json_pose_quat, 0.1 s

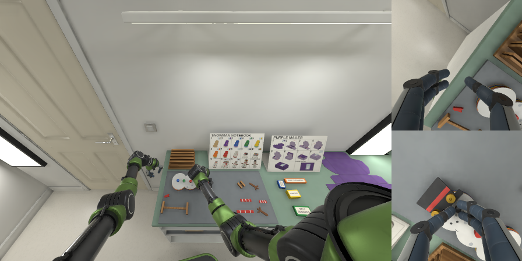R 552 -166 918, 0 0 -100, -53 85 0, 3, tips 0 -11 146, 12 9 147, -12 9 147. L 682 158 948, 0 0 -100, 27 -96 0, 28, tips 0 23 145, 12 -22 147, -12 -22 146. Base. Camera 117 -17 1849, 72 -16 -68, -21 -98 0
{"right": {"position": [0.552, -0.166, 0.918], "rotation": [0.001, 0.277, -0.961, -0.001], "gripper": 0.003, "thumb": [0.000, -0.011, 0.146], "index": [0.012, 0.009, 0.147], "middle": [-0.012, 0.009, 0.147]}, "left": {"position": [0.682, 0.158, 0.948], "rotation": [0.000, 0.990, 0.138, -0.001], "gripper": 0.028, "thumb": [0.000, 0.023, 0.145], "index": [0.012, -0.022, 0.147], "middle": [-0.012, -0.022, 0.146]}, "base": [0.000, 0.000, 0.000]}

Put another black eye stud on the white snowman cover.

{"right": {"position": [0.553, -0.165, 0.912], "gripper": 0.000, "thumb": [0.000, -0.009, 0.146], "index": [0.012, 0.007, 0.146], "middle": [-0.012, 0.008, 0.146]}, "left": {"index": [0.012, -0.021, 0.147], "middle": [-0.012, -0.022, 0.147]}}
